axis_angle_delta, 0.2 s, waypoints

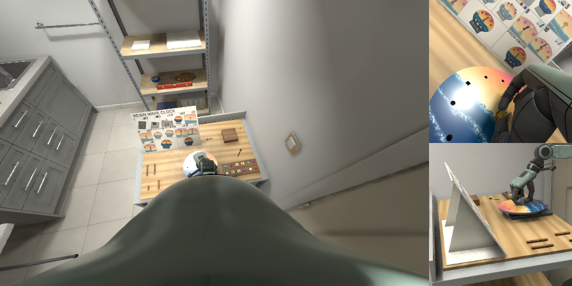R 491 82 57, 0 0 -100, 94 33 0, 6, tips 18 38 128, 25 72 131, 8 54 76, -14 52 68. Base. Camera 97 1 968, 53 -2 -85, -4 -100 0

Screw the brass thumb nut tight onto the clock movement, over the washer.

position: 0.2 -0.6 -0.1; rotation: 0.00 -0.02 -1.00 11.8; gripper: 0.0; thumb: 0.7 1.7 -0.8; index: 0.2 -1.7 -0.9; middle: 0.0 0.0 0.0; ring: 0.0 0.0 0.0
base: 0.0 0.0 0.0
